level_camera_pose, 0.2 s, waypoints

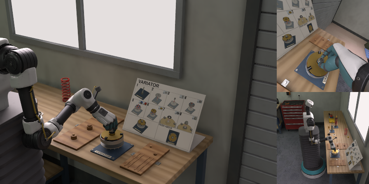R -135 909 1649, 13 95 27, 90 0 -44, 7, tips 15 32 125, 16 63 125, 7 45 63, -10 43 56, -22 41 51. Base. Camera 1028, 0 40 92, 100 0 0
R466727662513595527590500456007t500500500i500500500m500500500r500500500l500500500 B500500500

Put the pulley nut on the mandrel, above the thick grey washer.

R466727662513595527590500457000t501503499i500497499m500499501r500499501l501499501
